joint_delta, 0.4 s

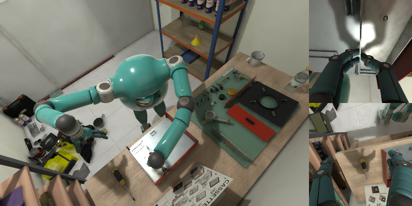R joints 117 108 -62 117 -61 109 122, 356 -368 216, 0 -1 -100, -18 98 -1, 126, tips 0 -75 146, 12 74 147, -12 74 147. L joints 122 16 -85 47 -60 94 -15, 503 -103 43, -31 -7 -95, 32 -95 -4, 0, tips 0 6 144, 12 -7 146, -12 -6 146. Torso joints 411. Base. Camera 762 -66 972, -55 9 -83, 35 93 -13

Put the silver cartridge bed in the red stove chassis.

L493499498504496492500501t500467475i500531480m500528483 B500500500
